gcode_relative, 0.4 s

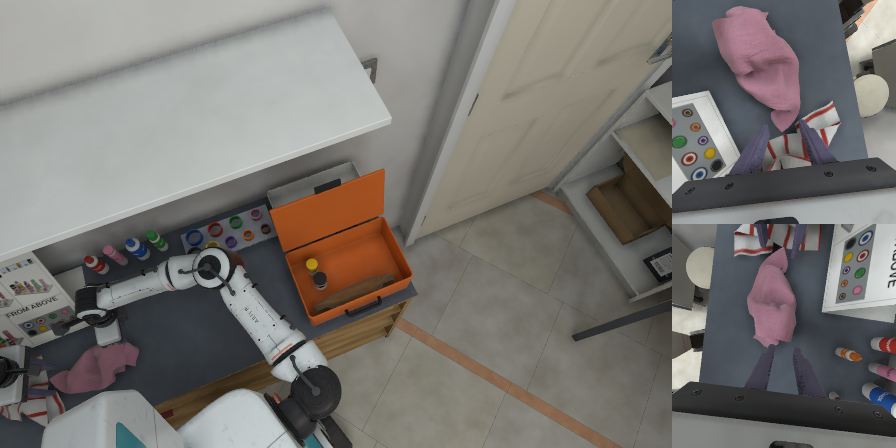R 524 64 92, 7 19 -98, 95 -31 0, 34. L 554 278 52, 0 0 -100, -88 47 0, 56. Base. Camera -13 -242 1281, 31 -26 -91, -65 -76 -1

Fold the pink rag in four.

T2 G91 G1 X0.7 Y0.4 Z-18.2 A-0.2 B-0.1 C0.0 S55.8
